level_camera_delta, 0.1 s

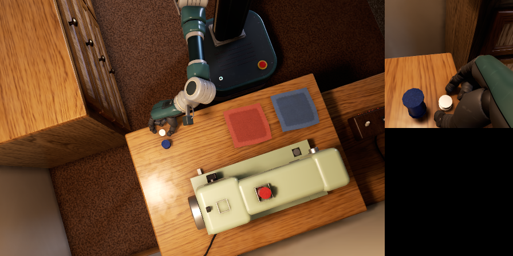R -112 1106 150, -11 84 -54, -99 -2 17, 19, tips 16 23 124, 15 71 125, 6 43 74, -10 40 66, -21 39 60. Camera 1120, -1 99 15, 100 1 0

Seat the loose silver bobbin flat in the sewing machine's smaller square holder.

R500499500500500500501t499499500i500500500m500500500r499500500l500500500
